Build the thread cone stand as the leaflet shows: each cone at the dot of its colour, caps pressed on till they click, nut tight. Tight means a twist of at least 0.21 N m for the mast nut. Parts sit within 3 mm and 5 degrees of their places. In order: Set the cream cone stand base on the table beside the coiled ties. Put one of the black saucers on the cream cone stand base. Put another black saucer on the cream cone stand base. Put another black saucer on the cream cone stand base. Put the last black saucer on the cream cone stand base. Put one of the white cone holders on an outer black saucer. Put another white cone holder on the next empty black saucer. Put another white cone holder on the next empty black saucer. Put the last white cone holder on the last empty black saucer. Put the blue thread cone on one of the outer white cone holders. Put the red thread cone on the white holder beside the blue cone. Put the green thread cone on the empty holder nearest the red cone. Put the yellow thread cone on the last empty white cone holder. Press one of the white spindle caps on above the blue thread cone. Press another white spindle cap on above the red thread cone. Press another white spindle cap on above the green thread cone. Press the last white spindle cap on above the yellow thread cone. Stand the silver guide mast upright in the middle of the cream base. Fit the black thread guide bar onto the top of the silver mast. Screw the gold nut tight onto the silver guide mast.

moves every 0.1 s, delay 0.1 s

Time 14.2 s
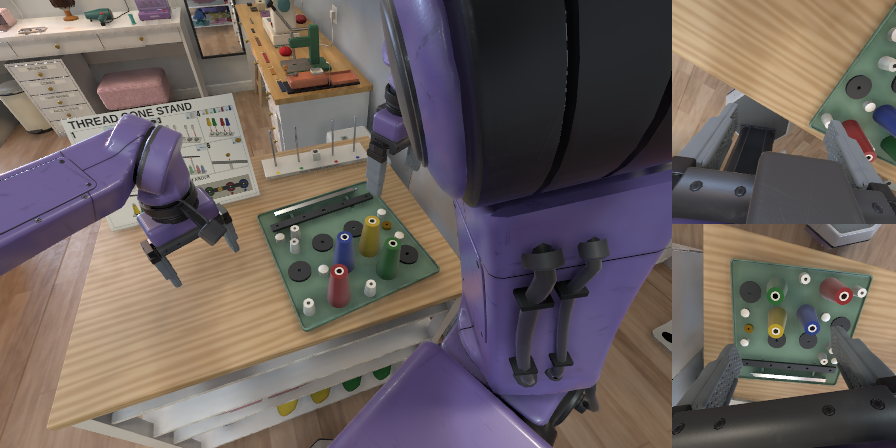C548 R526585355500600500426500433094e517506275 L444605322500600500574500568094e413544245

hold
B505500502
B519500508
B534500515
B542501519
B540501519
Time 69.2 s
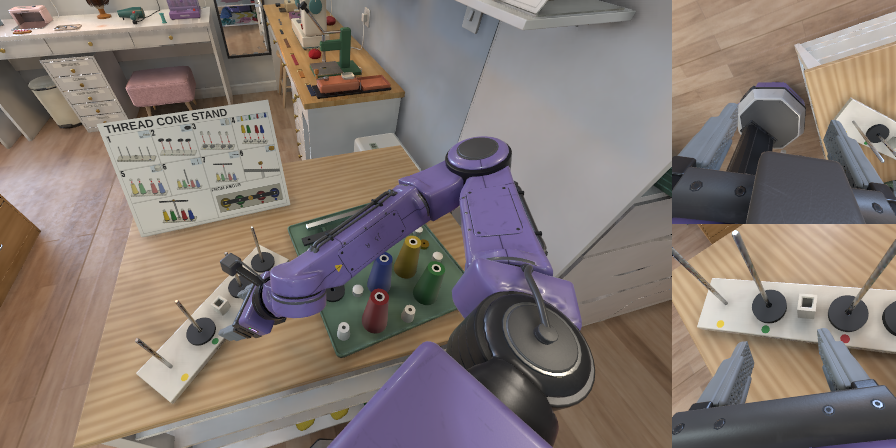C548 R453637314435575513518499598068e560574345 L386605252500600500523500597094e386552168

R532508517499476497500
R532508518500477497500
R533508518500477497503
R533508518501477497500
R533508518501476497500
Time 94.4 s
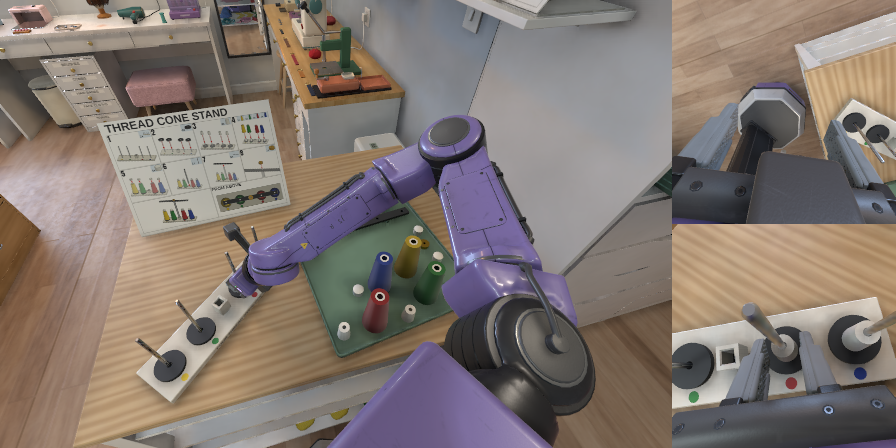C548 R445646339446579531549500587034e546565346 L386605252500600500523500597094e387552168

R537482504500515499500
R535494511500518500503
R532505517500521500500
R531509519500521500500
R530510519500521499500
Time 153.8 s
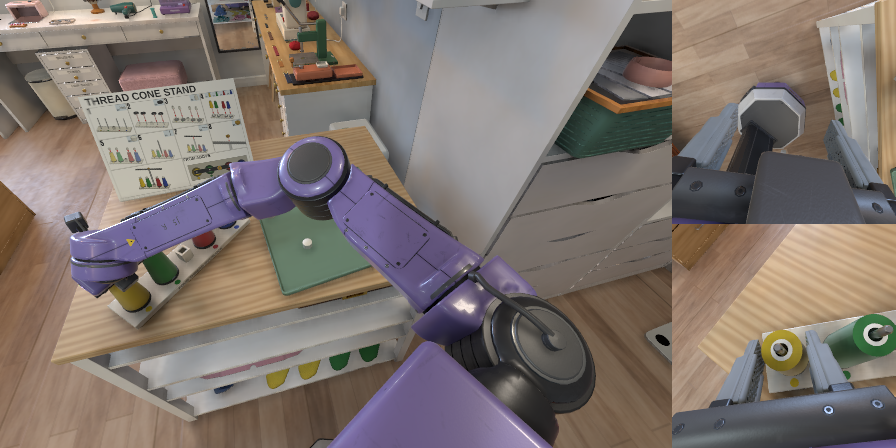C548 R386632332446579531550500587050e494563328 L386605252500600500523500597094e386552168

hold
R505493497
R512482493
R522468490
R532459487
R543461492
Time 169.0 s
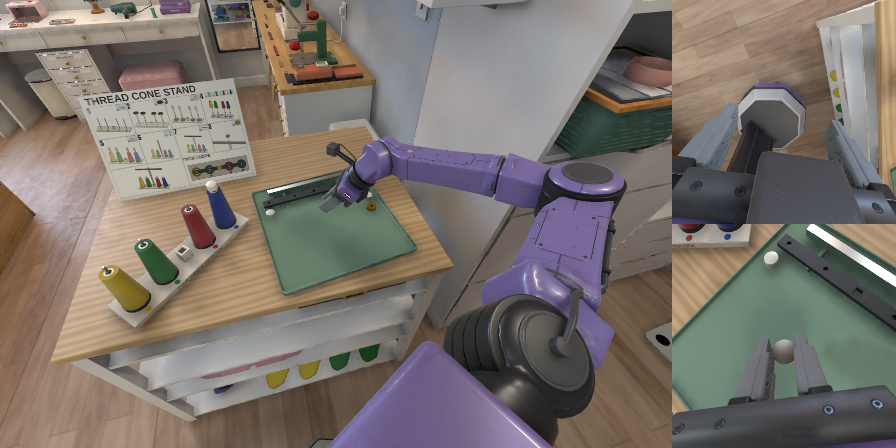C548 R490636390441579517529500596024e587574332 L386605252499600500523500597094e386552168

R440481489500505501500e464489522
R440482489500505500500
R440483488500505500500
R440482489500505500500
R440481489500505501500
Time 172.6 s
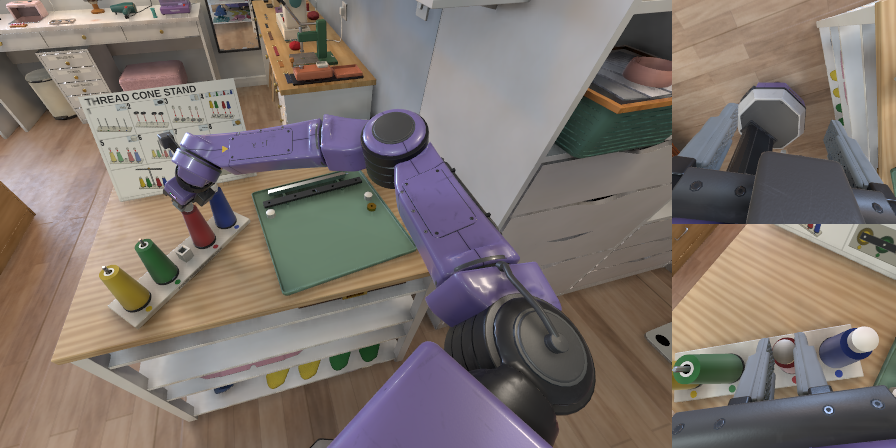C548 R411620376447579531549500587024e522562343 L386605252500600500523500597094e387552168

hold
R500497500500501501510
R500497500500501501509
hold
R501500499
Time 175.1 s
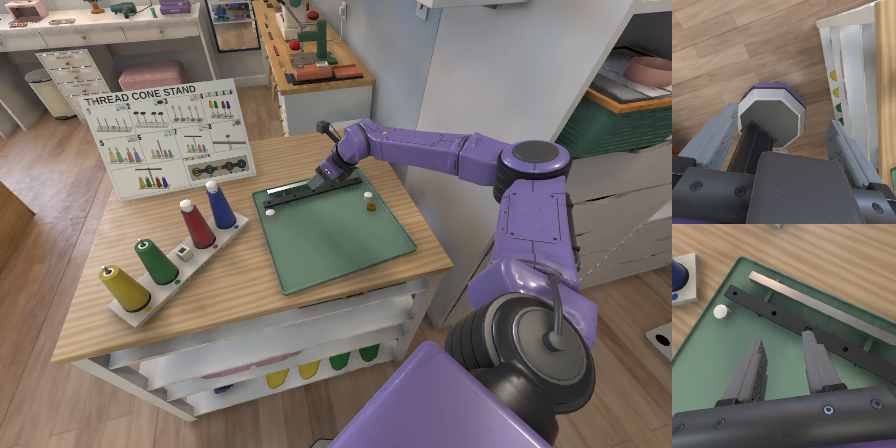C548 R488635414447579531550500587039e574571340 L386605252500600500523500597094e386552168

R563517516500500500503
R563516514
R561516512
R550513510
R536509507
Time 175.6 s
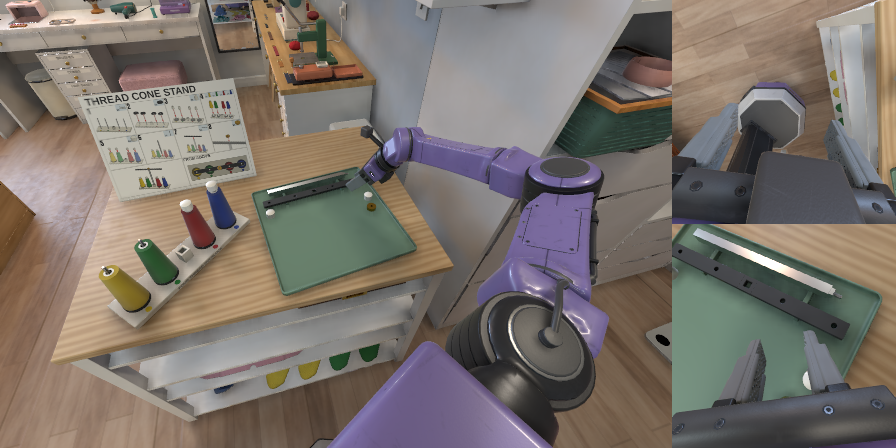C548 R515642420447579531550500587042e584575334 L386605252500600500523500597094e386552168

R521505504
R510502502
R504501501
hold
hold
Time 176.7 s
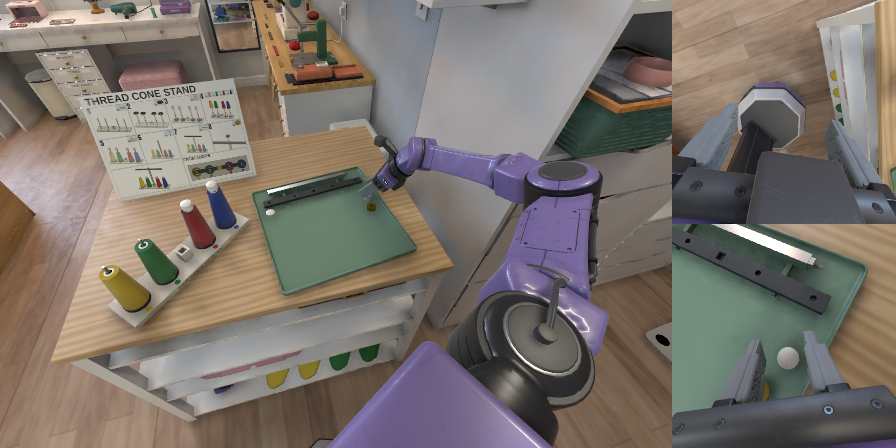C548 R522650421447579531550500587042e585576333 L386605252500600500523500597094e386552168

hold
hold
hold
R500500500500500500460
R500500500500500500460
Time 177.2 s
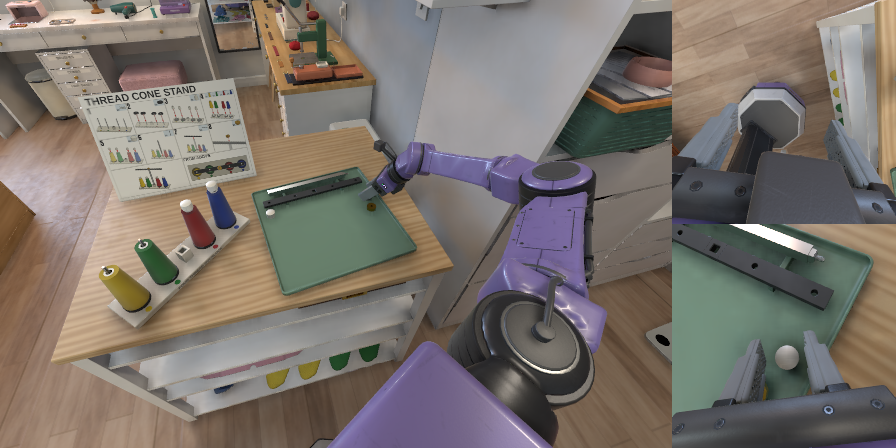C548 R522653421447579531550500587037e584577334 L386605252500600500523500597094e386552168

R500500500499500500475
hold
R500498500500500500500
R497488498
R491477495
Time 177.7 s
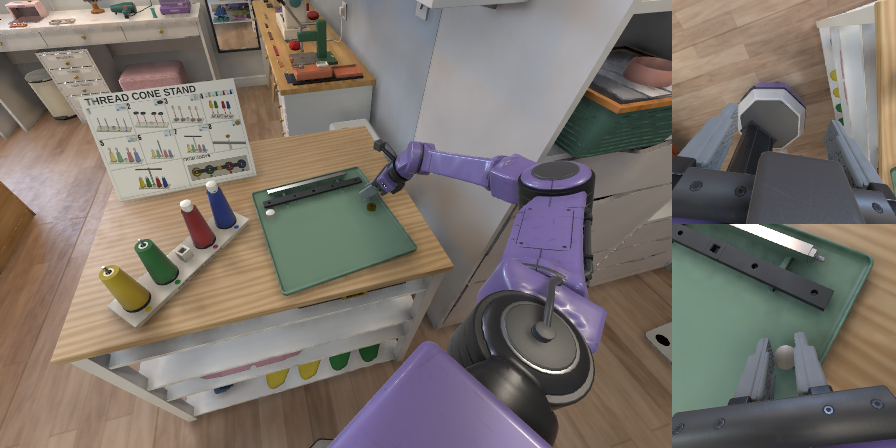C548 R522653421447579531550500587024e584577334 L386605252500600500523500597094e386552168

R476473486
R461476478
R450481472
R446484470
R445485469
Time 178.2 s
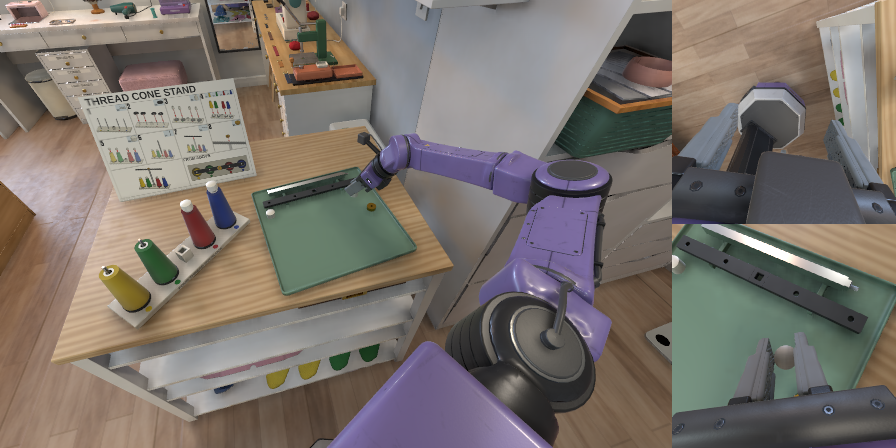C548 R508643414447579531550500587024e586575333 L386605252500600500523500597094e386552168

R445485469
R446484469e487497510
R446484469e483496512
R446485470e481495512
R445485470e476494514
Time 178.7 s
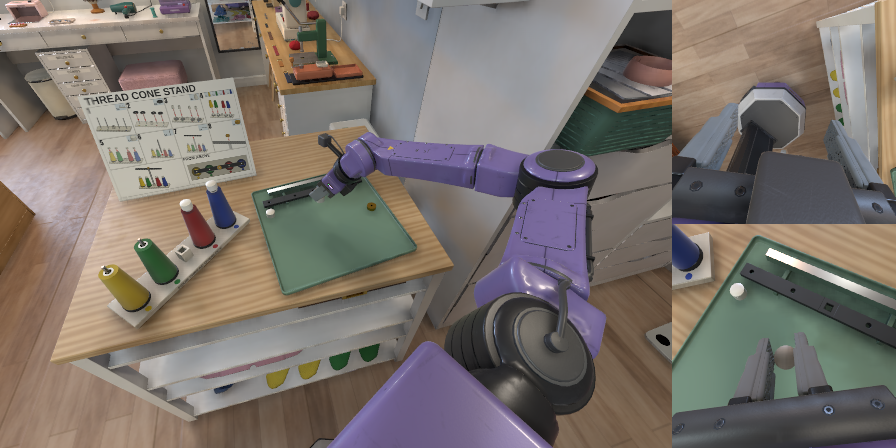C548 R484636400447579531550500587024e581573336 L386605252500600500523500597094e386552168

R445485469
R446485469
R446484469
R446484469
R446484469
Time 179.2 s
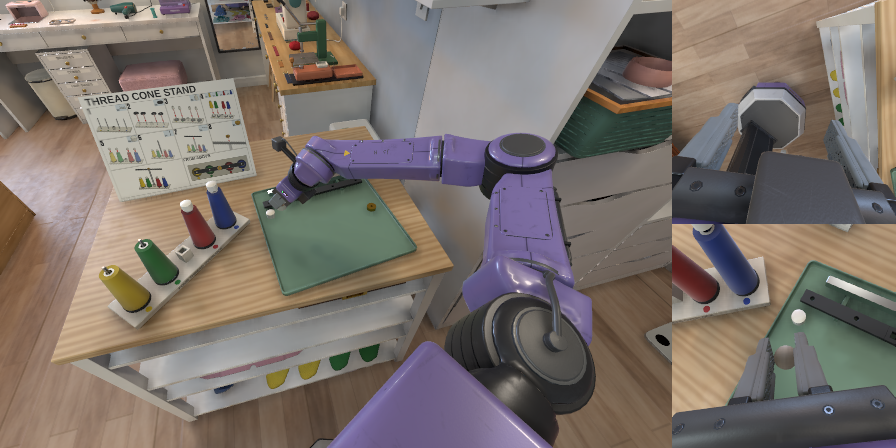C548 R460630386447579531550500587024e569570342 L386605252500600500523500597094e386552168

R446484470
R446484470
R446484470
R446484469
R446484469
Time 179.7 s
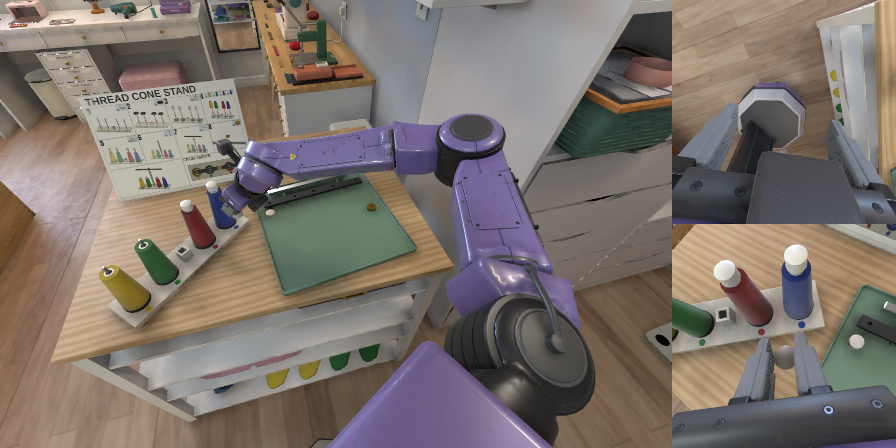C548 R436623373447579531550500587024e550565346 L386605252499600500523500597094e386552168

R446485469
R446484469
R446484469e449496490
R446484469
R447485470
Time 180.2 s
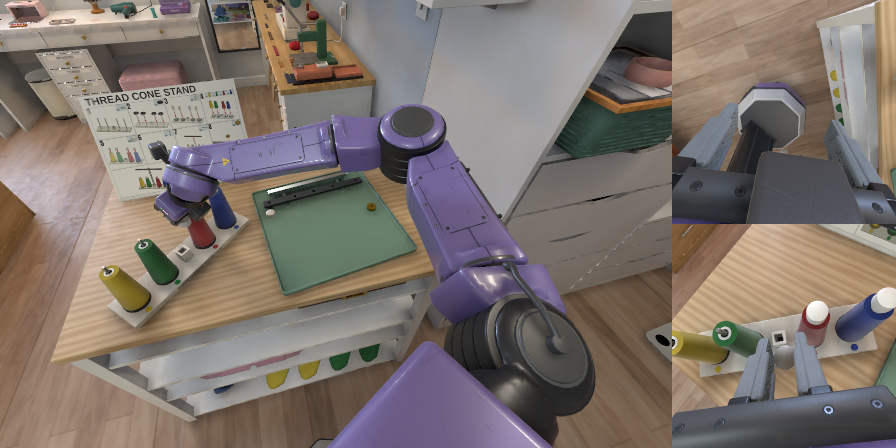C548 R412616360447579531550500587024e527560344 L386605252499600500523500597094e386552168

R450486471
R462495478
R476504486
R489508494
R496506499
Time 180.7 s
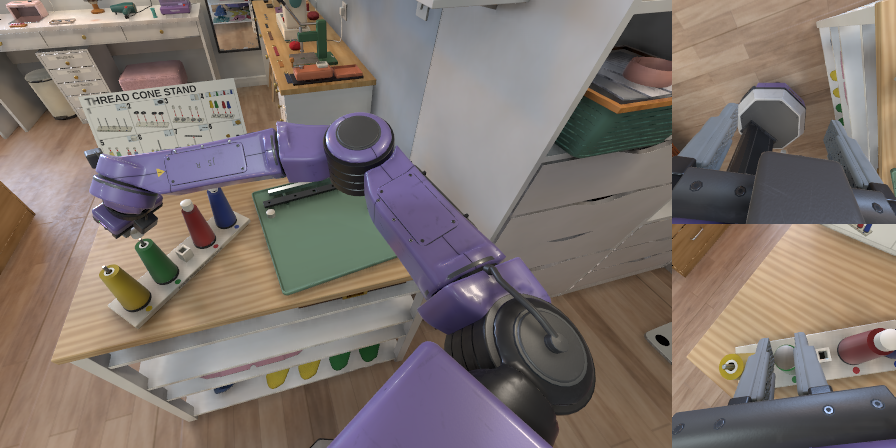C548 R395613350447579531550500587024e508560337 L386605252500600500523500597094e387552168

R499503500
hold
hold
hold
hold
R501503500
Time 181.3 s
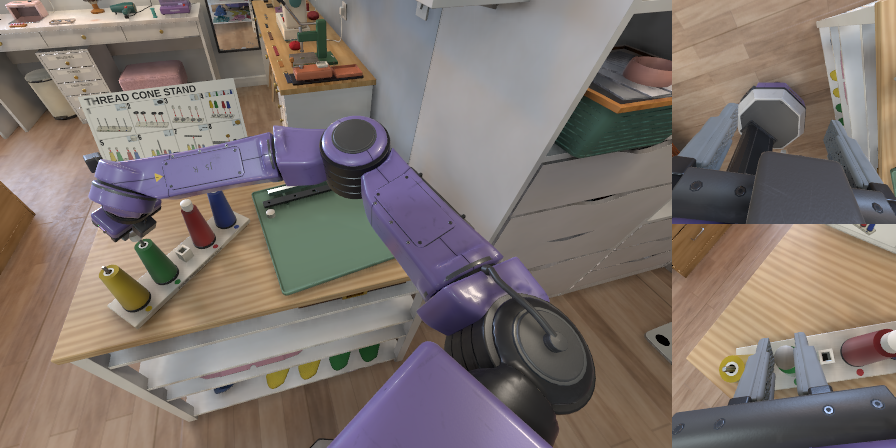C548 R394614349447579531550500587024e507561336 L386605252500600500523500597094e386552168

R502506500
R501509500
R501509501
R500509501
R500508500
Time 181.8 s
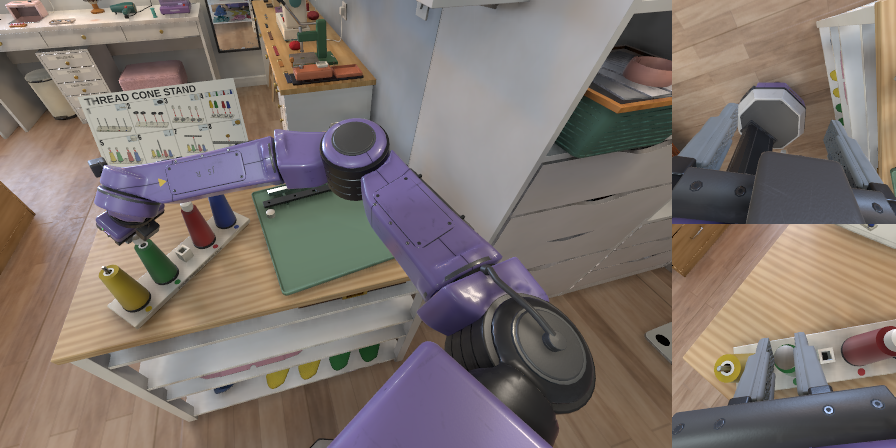C548 R395617349447579531550500587024e507562337 L386605252500600500523500597094e386552168

R500507500
R500506500
R501506500
R501508500
hold
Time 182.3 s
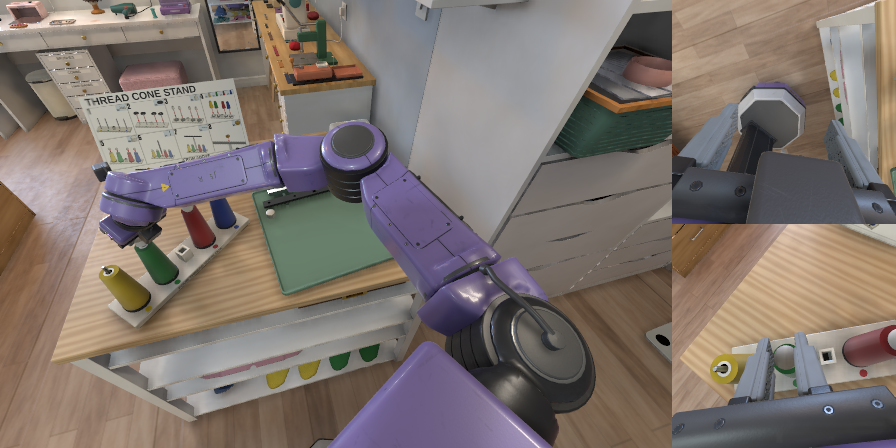C548 R394619350446578531550500587024e507563337 L386605252499600500523500597094e386552168

hold
R501504500
R501501500
R501499500
R501497500
R501496500
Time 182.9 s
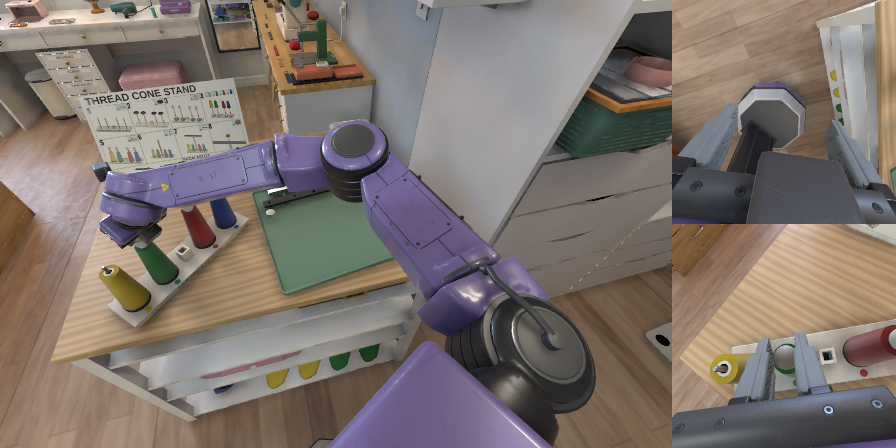C548 R395619349446579531550500587024e507563337 L386605252500600500523500597094e387552168

hold
hold
R501499500
hold
hold
hold
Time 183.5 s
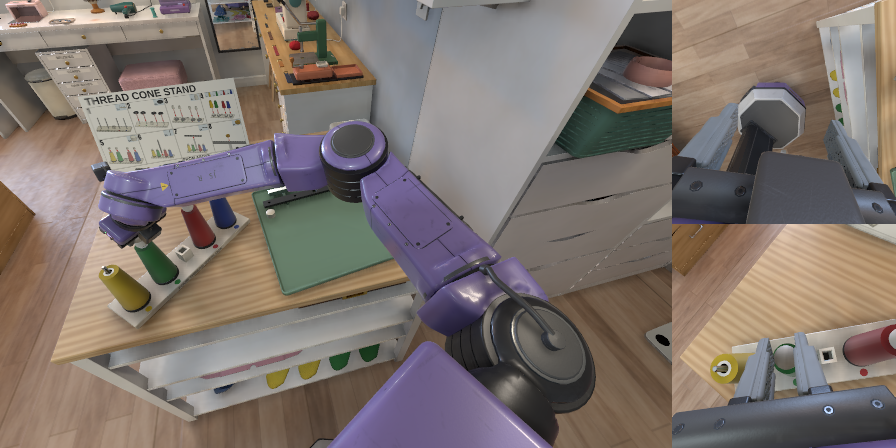C548 R395619349447579531550500587024e507563337 L386605252500600500523500597094e387552168

R501499500500500500510
R501499500500500500509
hold
hold
R503497498
R510486495
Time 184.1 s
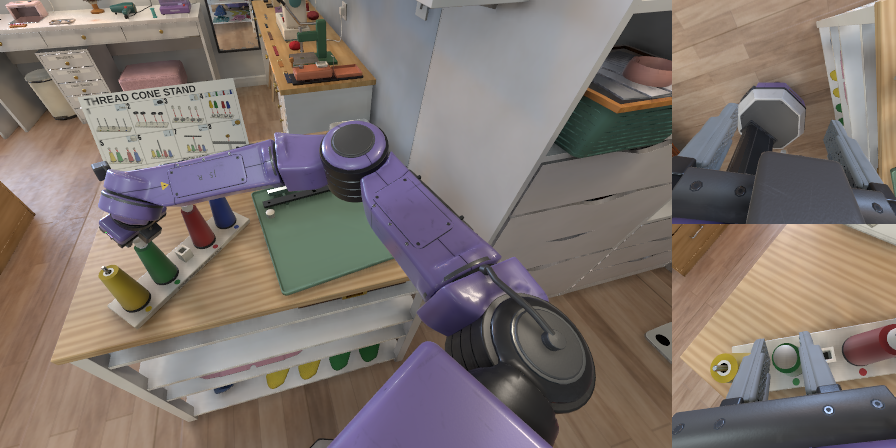C548 R395619349447579531550500587033e507563337 L386605252500600500523500597094e386552168

R520480499500502500500
R532487513500505500500
R540501528500509500503
R543514539500511500500
R542521544500512500500
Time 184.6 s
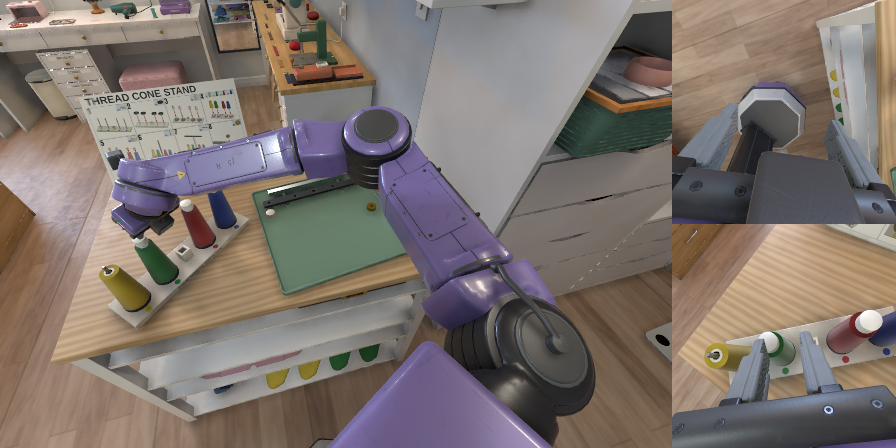C548 R404614353448579534554500584036e516559341 L386605252500600500523500597094e386552168

R541524545500512499500
R541524545500512499500
R542523544500512500500
R542524545500512500503
R542524545500512500500
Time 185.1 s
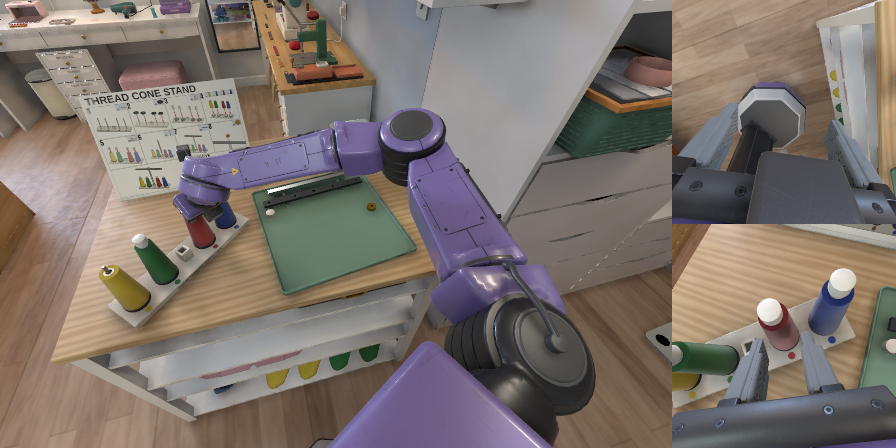C548 R423624372455579542569500573036e529563345 L386605252500600500523500597094e387552168

R542524545500512499500
R542523544500512500500
R541523544500512500500
R541524544500512500500
R536523539500511500503
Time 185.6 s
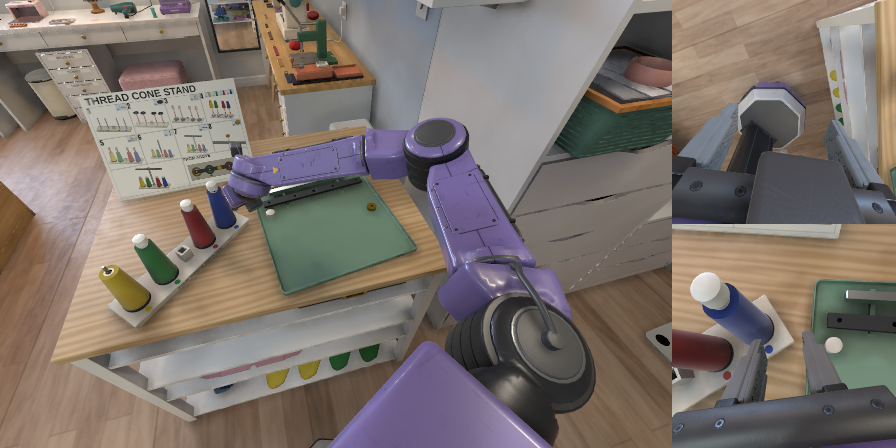C548 R441635392463579550581500559039e539567347 L386605252500600500523500597094e386552168

R526522527
R514518514500504500500
R506513506
R502507502
hold
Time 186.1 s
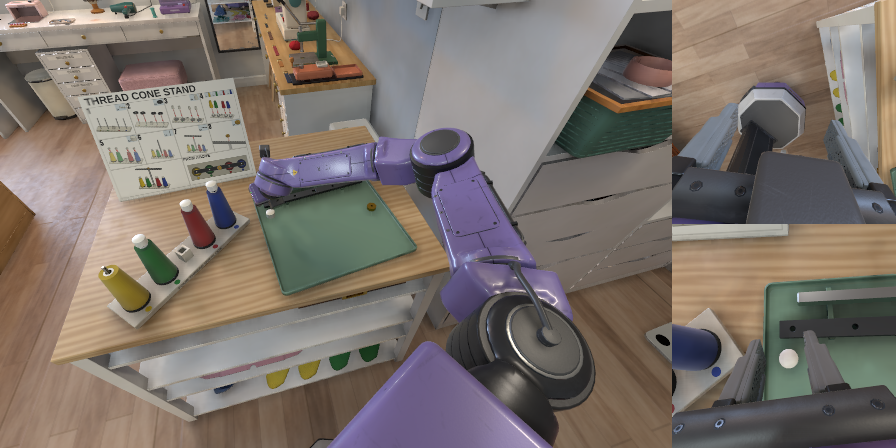C548 R451643403469579553586501550042e542571347 L386605252500600500523500597094e386552168

hold
hold
R499509499
R498518499
R499524499
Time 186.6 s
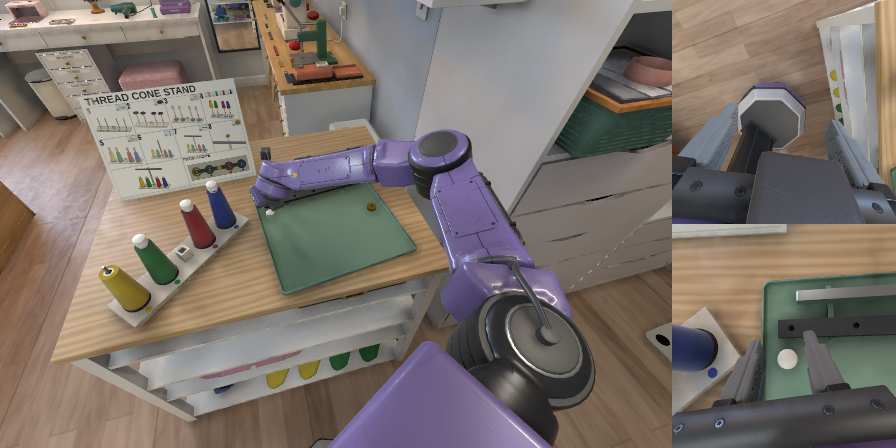C548 R451646403469579553586500550042e542572347 L386605252500600500523500597094e386552168

R499521499
R500514499
R500506500
hold
hold
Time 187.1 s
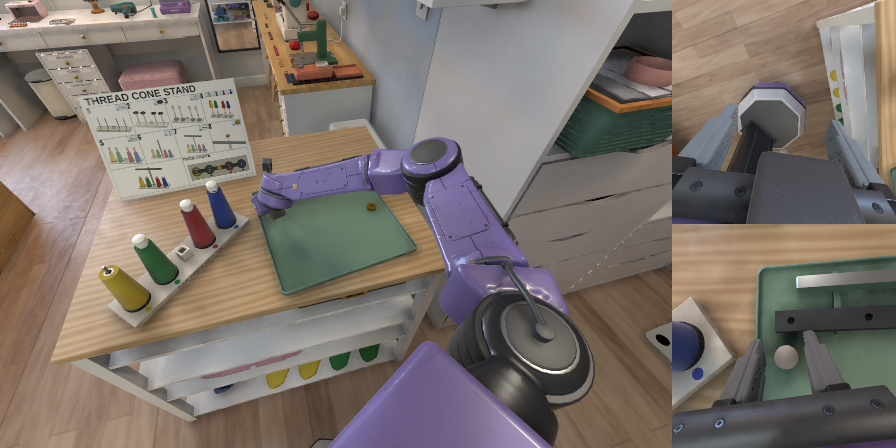C548 R451653403469579553587500550042e540575347 L386605252500600500523500597094e386552168

hold
R500500500500500500460
R500500500500500500460
R500500500500500500476
hold
R500492499
R500478499
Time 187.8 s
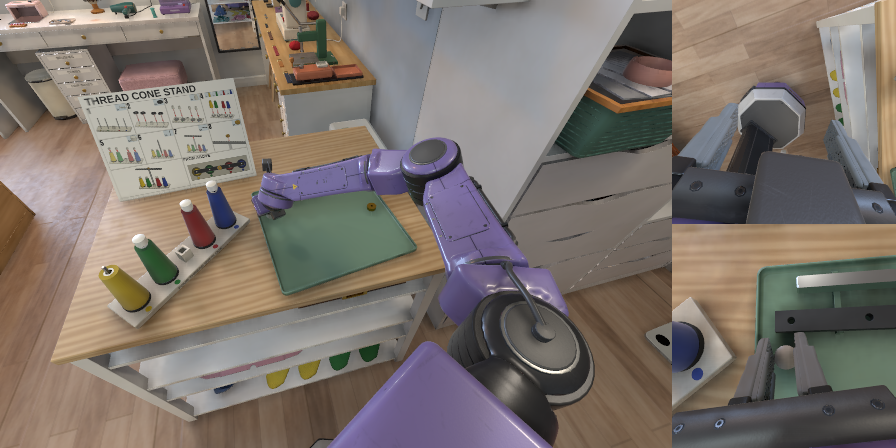C548 R451653403469579553587500550024e540575347 L386605252500600500523500597094e386552168

R495464494500499500500
R487454486500497500500e503483500
R475454474500494500500
R466462464500492500500
R459470457500491499500
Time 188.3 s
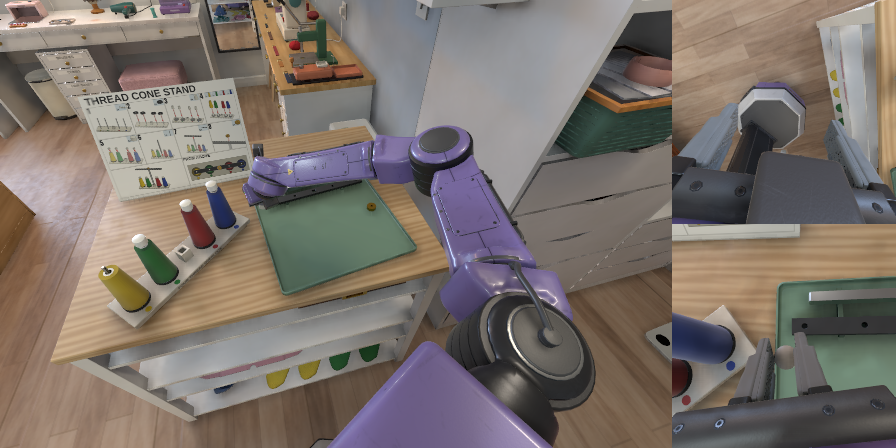C548 R447638399467579552585500553024e541569347 L386605252500600500523500597094e386552168

R457475455500491499500
R456476454500490500500
R456477453500490500500
R456476453500490500500
R456476453500490500500
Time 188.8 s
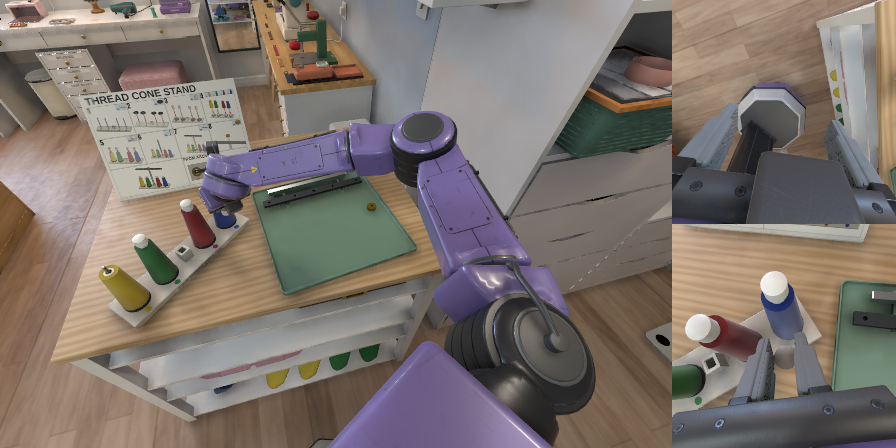C548 R428626379460579547576500565024e532563345 L386605252500600500523500597094e386552168

R456477453499490500500
R456477453500489501500
R456478453500490501500
R457479453500490500500
R456479452500490500500
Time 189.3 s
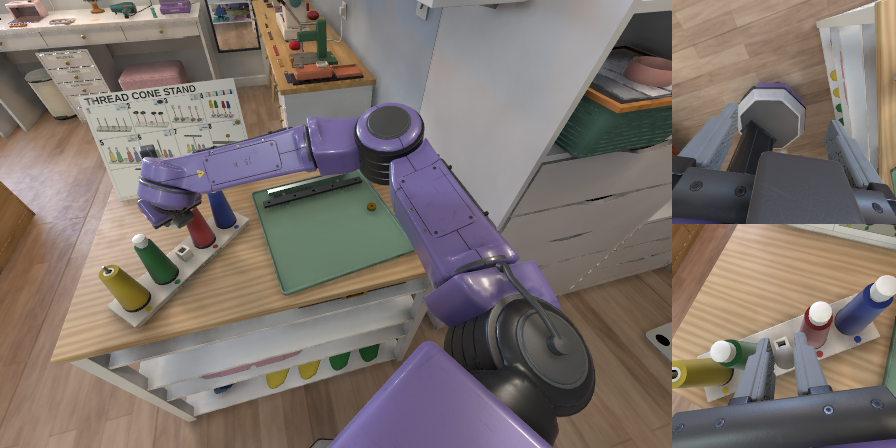C548 R409616358454579540565500576024e517558341 L386605252500600500523500597094e386552168

R456479452500490500500
R457483453500490501500
R458492455500490501500
R467505464500492501500
R480516478
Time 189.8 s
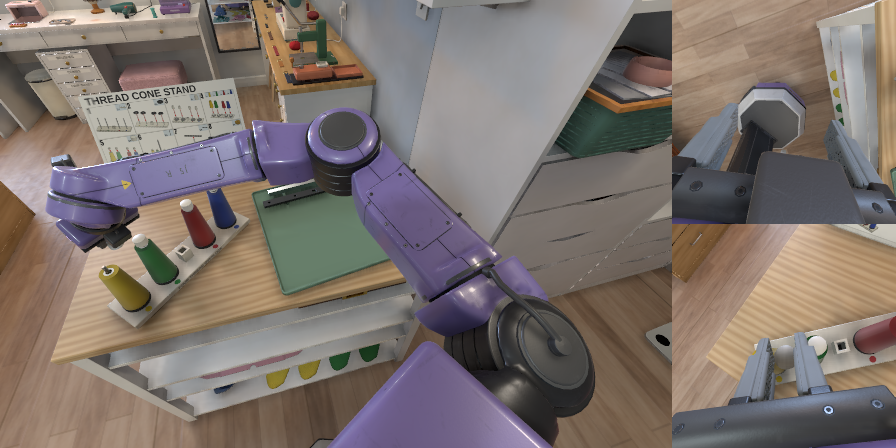C548 R390608338448579533554500584024e501556331 L386605252500600500523500597094e386552168

R492519491500498500500
R498514498
hold
hold
hold
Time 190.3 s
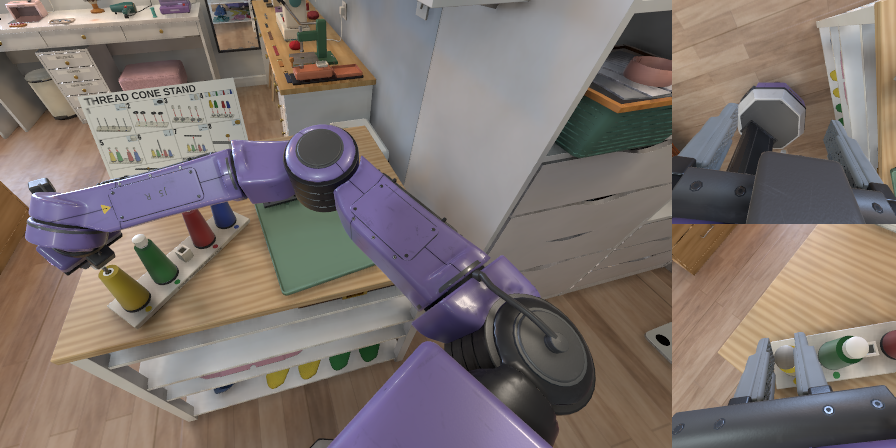C548 R384614332447579531550500587024e496560328 L386605252500600500523500597094e386552168

R500503500
R500506500
R500509500
R500509500
R500509500
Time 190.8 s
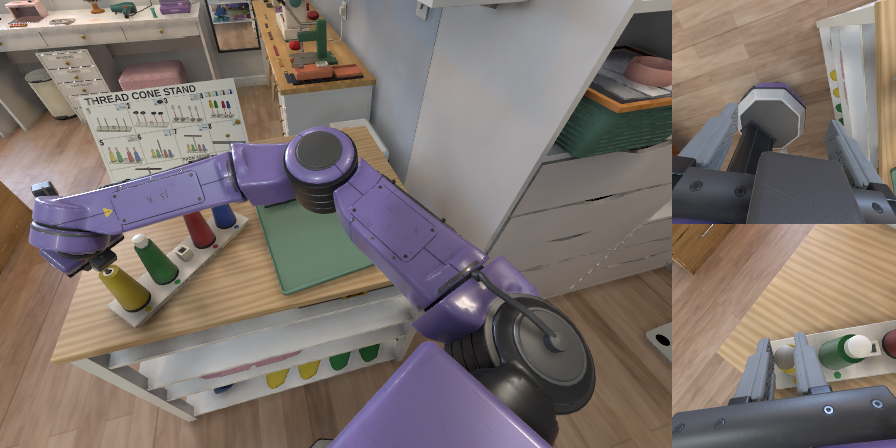C548 R384616332447579531550500587024e496561328 L386605252500600500523500597094e386552168

R501508500
R501507500
R500506500
R500506500
R500508500
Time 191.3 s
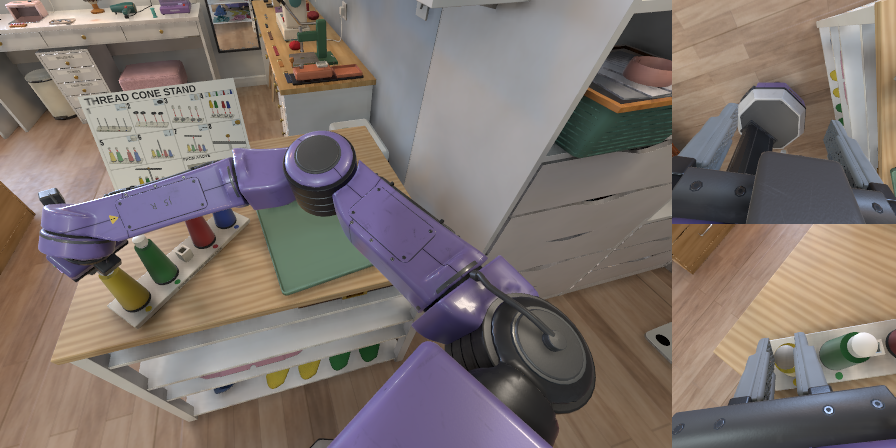C548 R384619332447579531550500587024e496562329 L386605252500600500523500597094e386552168

hold
R500507500
R500504500
R500501500
R500499500
R500497500
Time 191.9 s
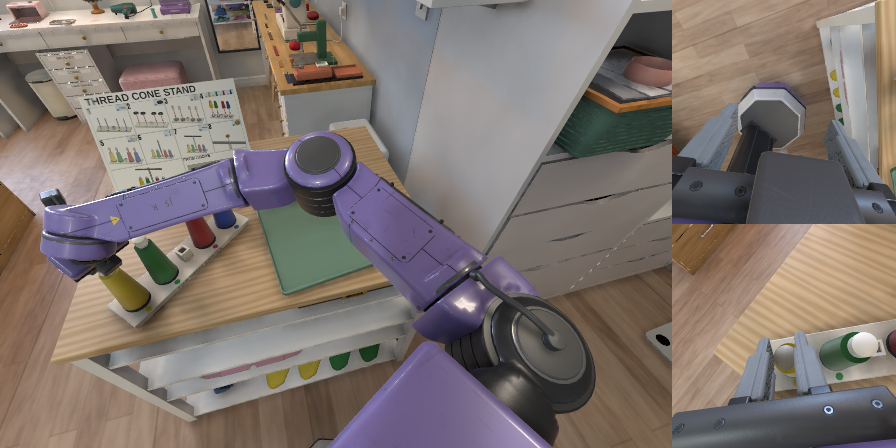C548 R384619332446579531550500587024e496562329 L386605252500600500523500597094e386552168

R500496500
hold
hold
R501499500
hold
hold
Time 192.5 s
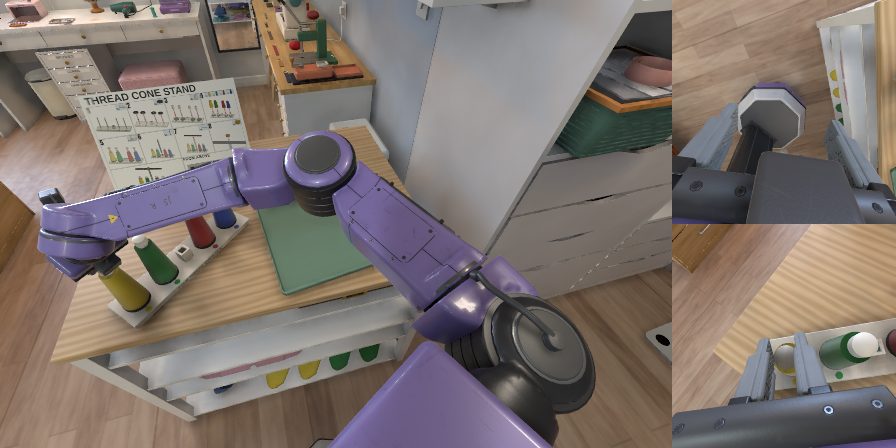C548 R385619332447579530550500587024e496562328 L386605252500600500523500597094e387552168

R500499500500500500500
hold
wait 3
R501500500500500500510
R501500500500500500509
hold
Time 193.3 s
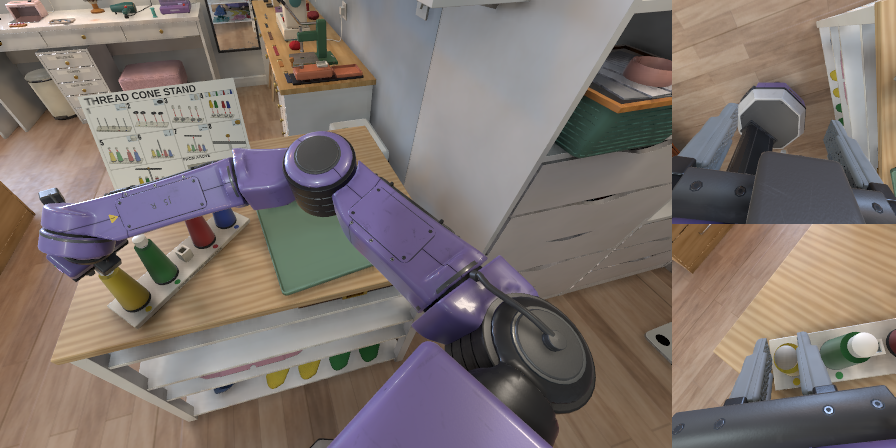C548 R384619332447579530550500587034e496562328 L386605252500600500523500597094e386552168

hold
R502497499
R509486496
R518477495500502499500
R529480502498508497500
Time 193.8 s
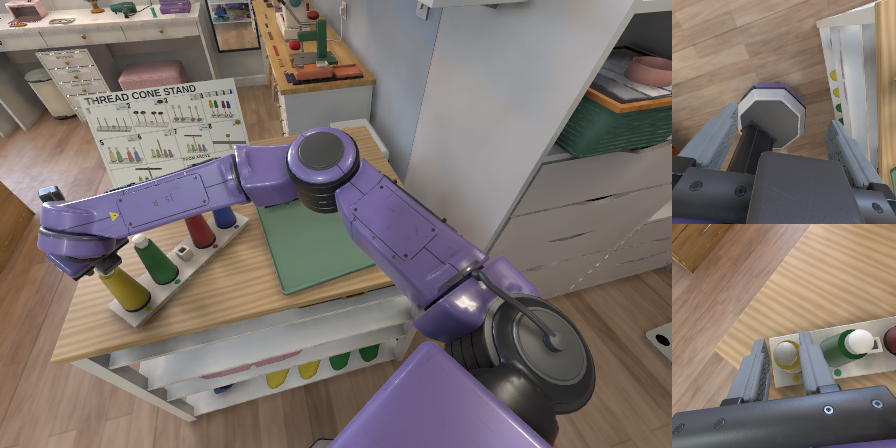C548 R386617331447579530550500587033e497561329 L386605252500600500523500597094e387552168

R537491512496514494500
R540503521494518492500
R539509524493520491500
R539512525492520491500
R539512525491520491497
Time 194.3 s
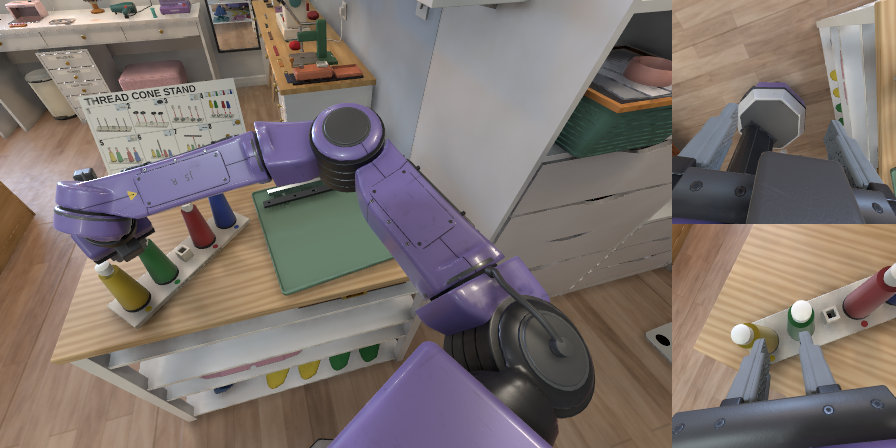C548 R402615338462586535568501573033e504555333 L386605252500600500523500597094e386552168

R539512525491520492500
R538512524491520492500
R537512524490520493500
R537511523490520494500
R537511523490520494500
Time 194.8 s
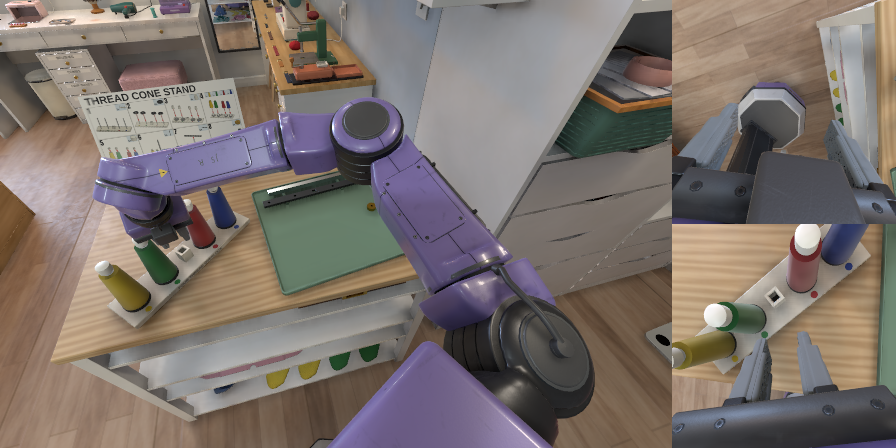C548 R418620348482594530587501550030e510555337 L386605252500600500523500597094e386552168

R537511522490520495500
R537511522489520496500
R536511522489520497500
R535511522489520497500
R535511522489520498497
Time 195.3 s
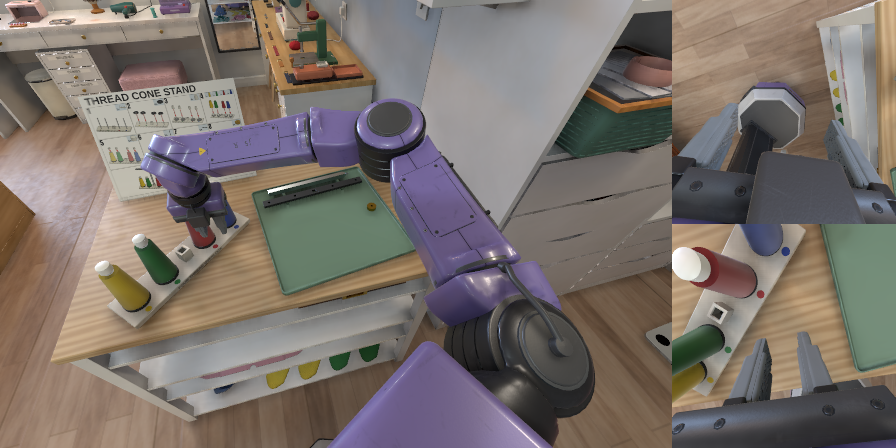C548 R435625358496598518598501521030e519557341 L386605252500600500523500597094e386552168

R535511522489519498497
R535510521489519499500
R534510522489519500500
R534510521488520501500
R534510522489520502500
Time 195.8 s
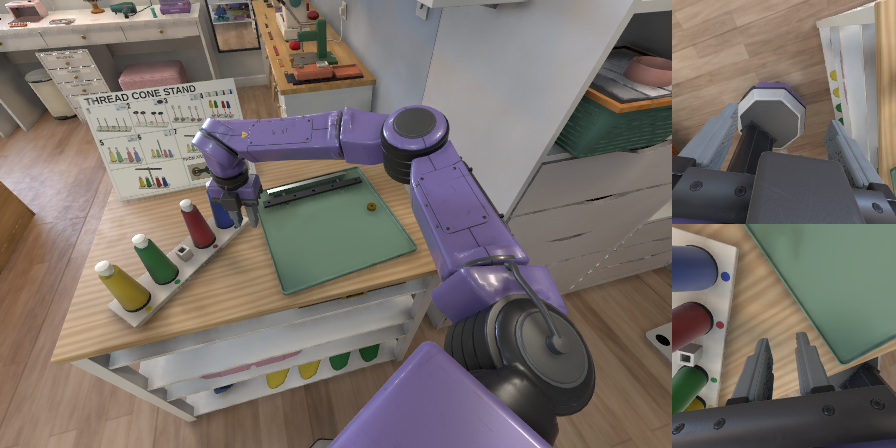C548 R450629368500600502600500491027e529561345 L386605252500600500523500597094e386552168

R533510522489520502500
R533510522489519503500
R532510522489519503500
R532510522490519504500
R532510522490520504500
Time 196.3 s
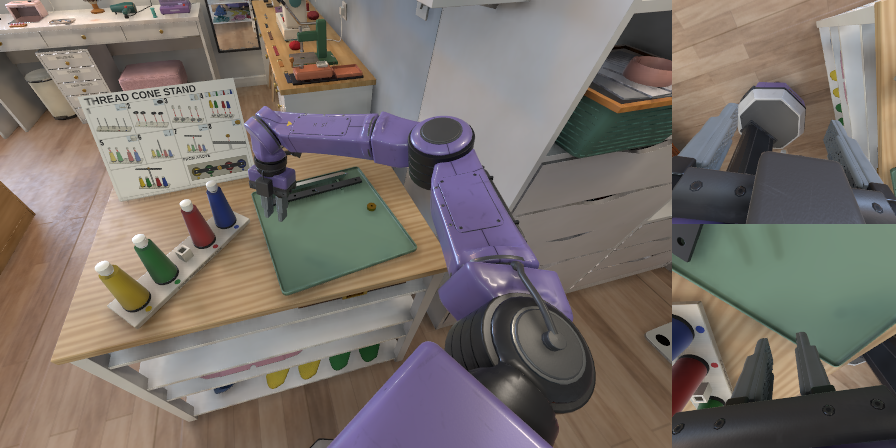C548 R464634378494599485592500462027e540566347 L386605252500600500523500597094e386552168

R532509522490520505500
R532509523490519506497
R531509523491519507500
R531510524492520507500
R531509524492520508500
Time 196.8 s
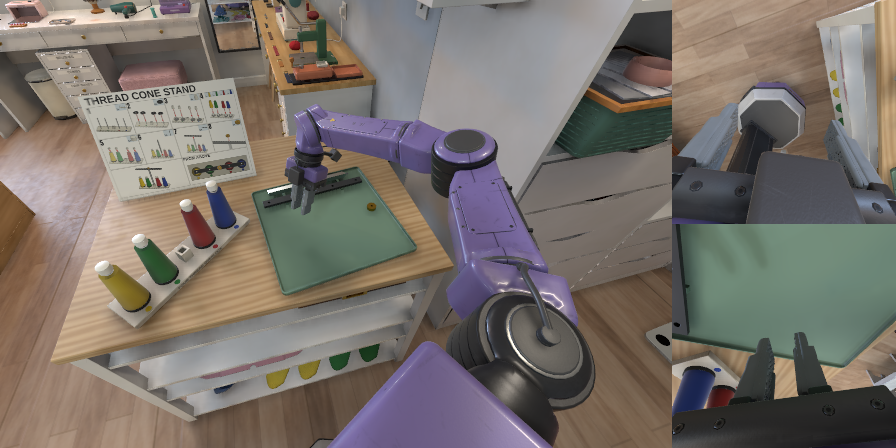C548 R478638388479594475577500436024e550571347 L386605252500600500523500597094e386552168

R531509524492520508500
R531509524493519509500
R530509524494519509500
R530509525494519509500
R529508524495519509500
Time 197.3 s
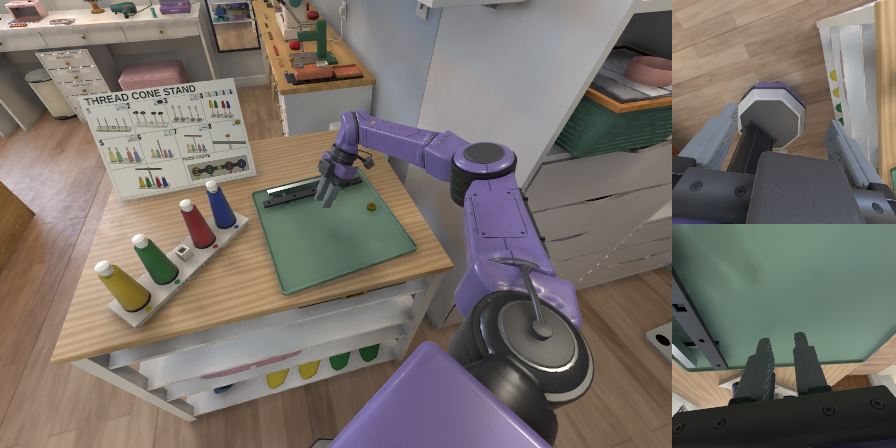C548 R492642398460588473555500416024e559576345 L386605252500600500523500597094e386552168

R524506520496515508500
R517505514498511506500
R509502508499506503500
R504501503
R501500501
